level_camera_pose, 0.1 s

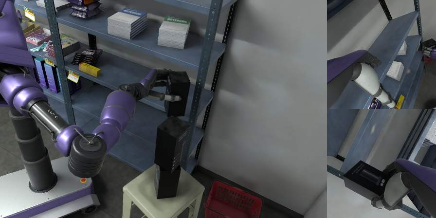R 136 889 1243, 97 22 14, -15 0 99, 105, tips 28 17 218, 37 147 220, 7 148 219, -22 147 213, -49 156 191. L -376 367 1597, 0 100 0, -88 0 -48, 168, tips 26 19 216, 37 -182 218, 7 -183 219, -22 -184 213, -49 -181 180. Camera 1141, 5 64 77, 100 -8 0
R534722561597522514485500599105t500500500i500500500m500500500r500500500l500500500 L406592649500600500412500452168t500500500i500500500m500500500r500500500l500500500

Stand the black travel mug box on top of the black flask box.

R535712552597522512488501599090t498516499i500492500m500495500r500498500
